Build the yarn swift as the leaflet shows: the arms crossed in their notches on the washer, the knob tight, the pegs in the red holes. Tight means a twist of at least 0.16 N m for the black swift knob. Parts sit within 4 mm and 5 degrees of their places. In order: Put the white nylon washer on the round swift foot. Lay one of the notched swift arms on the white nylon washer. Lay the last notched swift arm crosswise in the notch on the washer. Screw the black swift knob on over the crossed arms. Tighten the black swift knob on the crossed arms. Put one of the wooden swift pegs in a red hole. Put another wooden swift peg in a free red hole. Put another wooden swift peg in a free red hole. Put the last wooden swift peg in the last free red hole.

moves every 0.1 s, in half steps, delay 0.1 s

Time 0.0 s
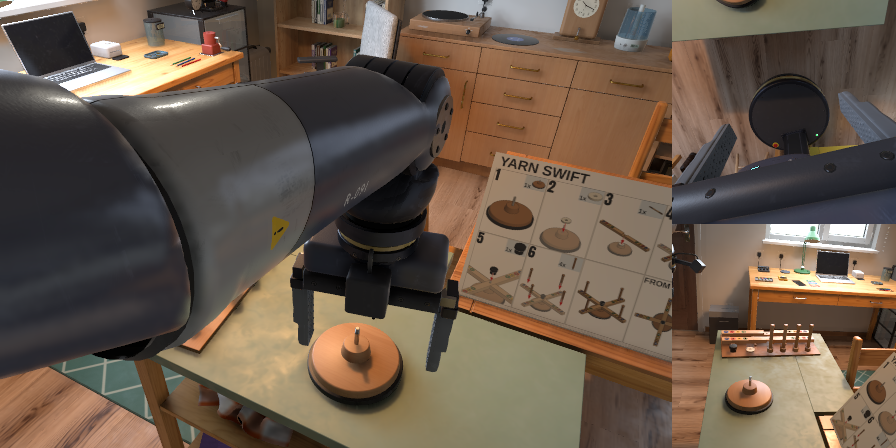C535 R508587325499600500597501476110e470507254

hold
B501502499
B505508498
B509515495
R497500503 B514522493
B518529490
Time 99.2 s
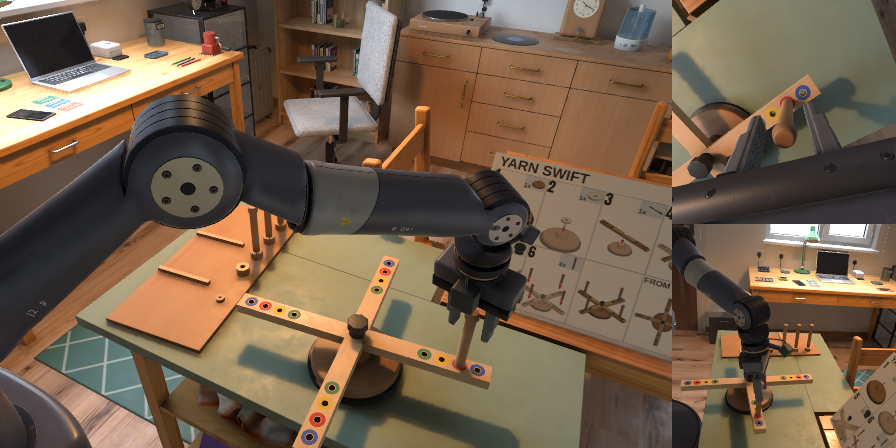C535 R551628373511599513576500435042e466548345

R492430506
R481420518
R456438538499502501500
R435466554497502503500
R424482566497500503500
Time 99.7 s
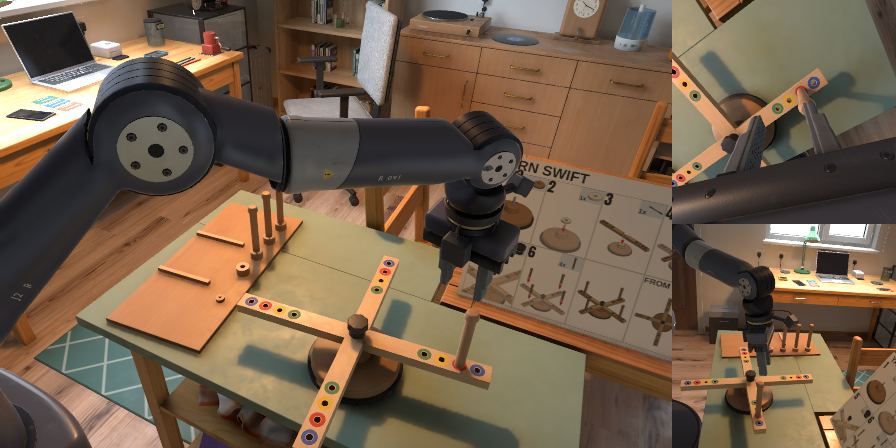C535 R543612381511599512575500434042e458538348

R423492567497500503500
R421494569497500503500
R423496567496500504500
R423498567
R424500566497498503500
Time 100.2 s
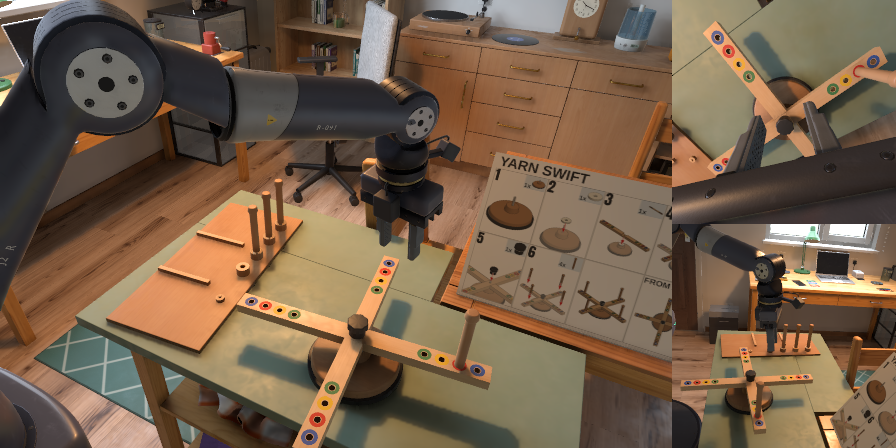C535 R519611402508599509575500434042e446530356

R423502567497498503500
R424506566497500503500
R424510566497500503500
R423512567499500504500
R424516566499500504500
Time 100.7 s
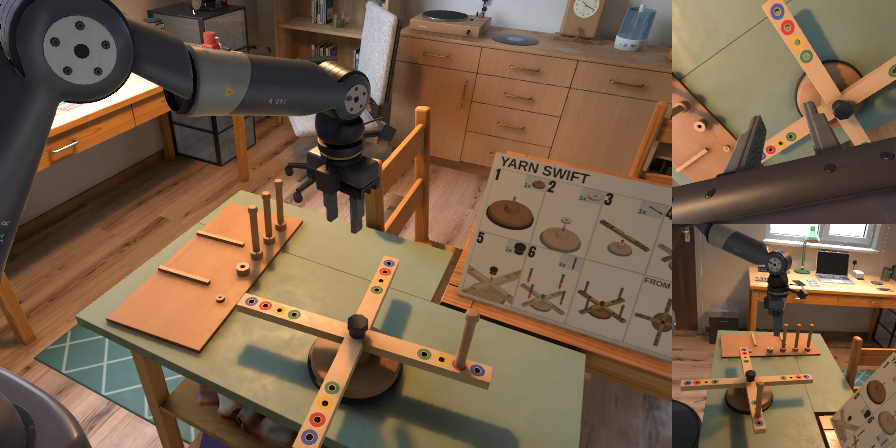C535 R501613419505600506575500434042e437527364

R424520566497500503500
R426522564497500503500
R427522563
R424522563497500503500
R424522563
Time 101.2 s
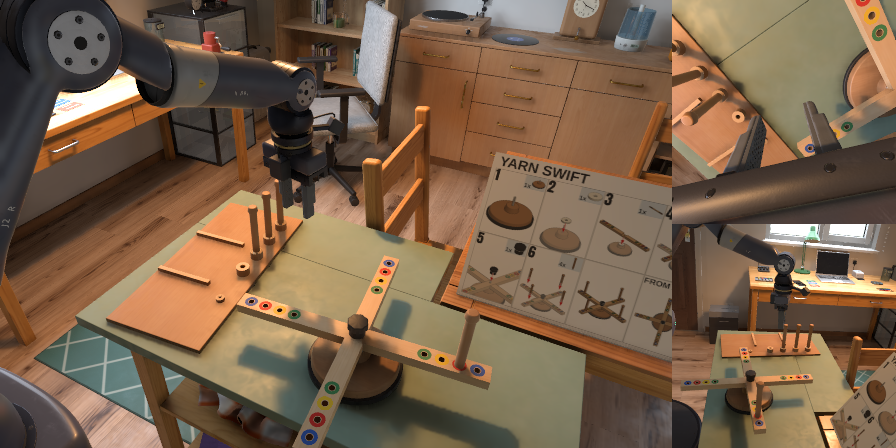C535 R480620437503600503575500434042e430530374

R428524562499500504500
R430524560499500504500
R434524556497500503500
R441520551
R454518540
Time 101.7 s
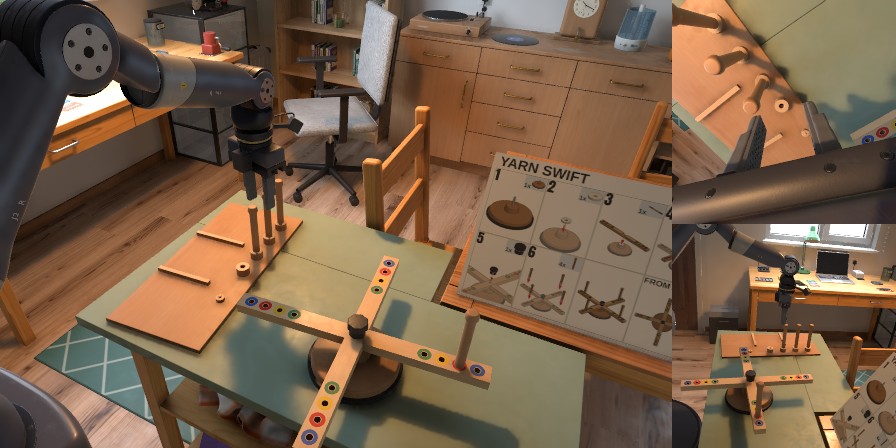C535 R461626453501600500575500434042e424535385

R468512525500500503500
R483506512
hold
hold
hold
hold
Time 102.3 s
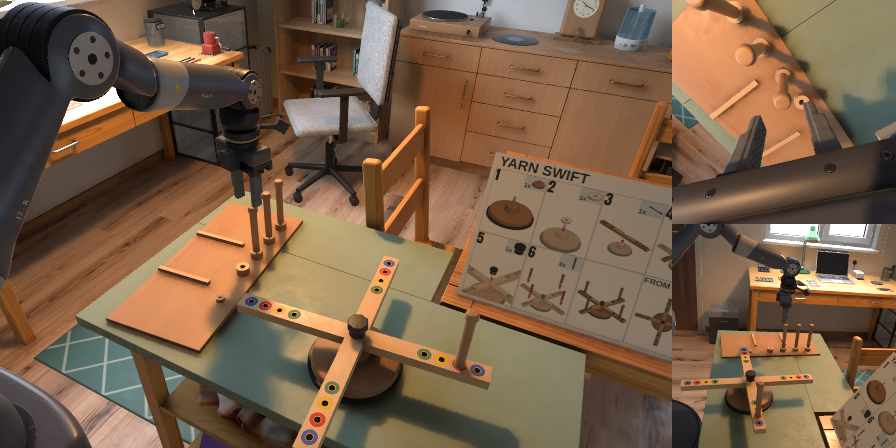C535 R457628457500600500575500434042e423538388

hold
R501498496
hold
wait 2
R506516505
R512536511
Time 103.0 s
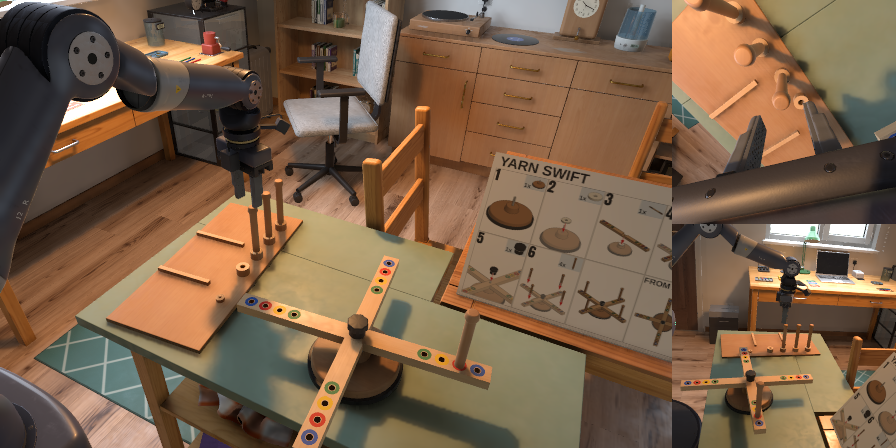C535 R458630458500600500575500434042e423539388

R509550508
R501552501
R500544497
R500530497
R500514497
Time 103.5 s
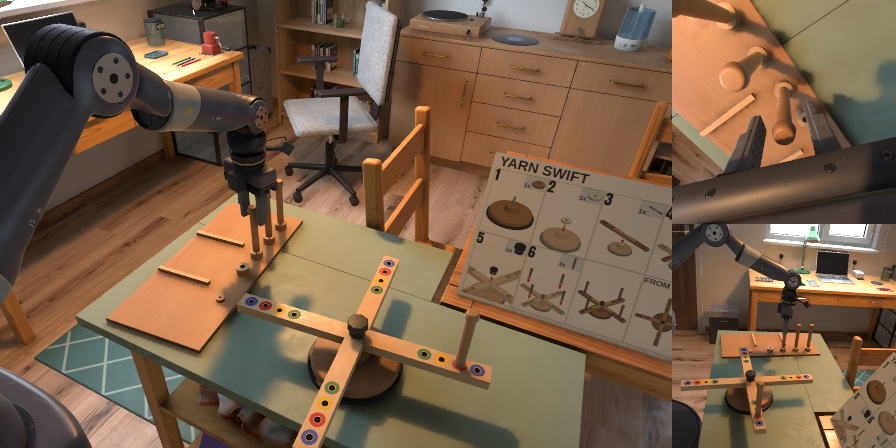C535 R459643459500600500575500434042e425545392

hold
hold
R499498499500500500460
R499498499500500500460
R500498497500500500460
hold
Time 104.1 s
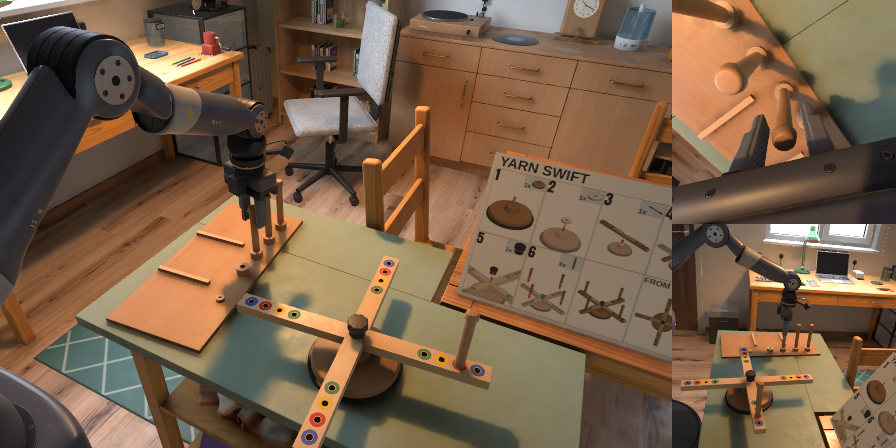C535 R459643459500600500575500434022e425545393

hold
hold
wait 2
R500476500
R501452496
R508438471
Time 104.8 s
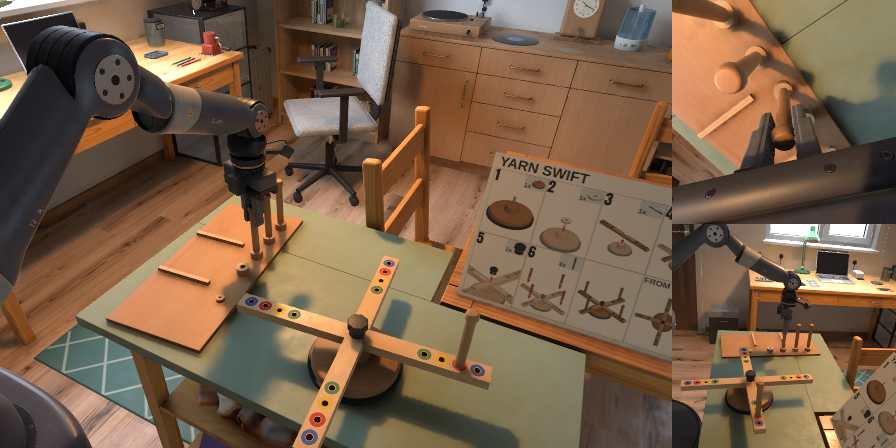C535 R459638459500600500575500434020e425543391

R517438444
R525446421
R528460409
R530466401
R528468400
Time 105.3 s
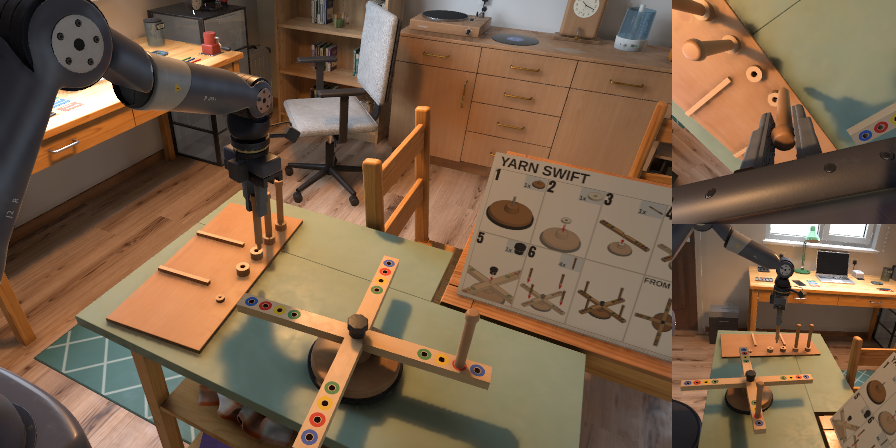C535 R465626440500600501575501434020e425527375

R528470400
R530472399
R531476397
R531480397
R529486396
